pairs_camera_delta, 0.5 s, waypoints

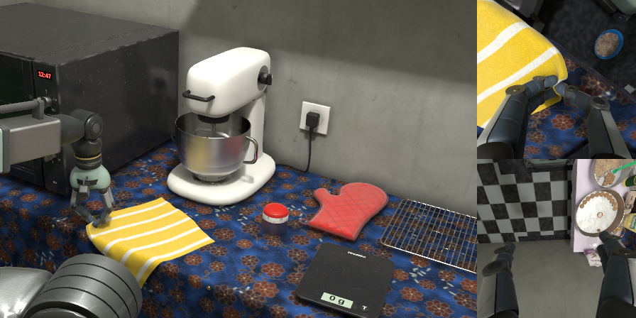R -113 321 457, -6 90 42, 47 -35 81, 126, tips 0 -75 146, 12 74 147, -12 74 147. L -345 145 1316, -3 90 43, -100 -2 -3, 0, tips 0 7 142, 12 -6 144, -12 -7 144. Camera 1485, 6 -90 -43

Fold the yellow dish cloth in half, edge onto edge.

R: position x=+0 y=+0 z=+0 | L: position x=+20 y=-42 z=-5 rotation rx=-0.1 ry=-9.0 rz=-2.4 thumb thumb_x=+0 thumb_y=-6 thumb_z=-2 index index_x=+0 index_y=+4 index_z=-1 middle middle_x=+0 middle_y=+4 middle_z=-1
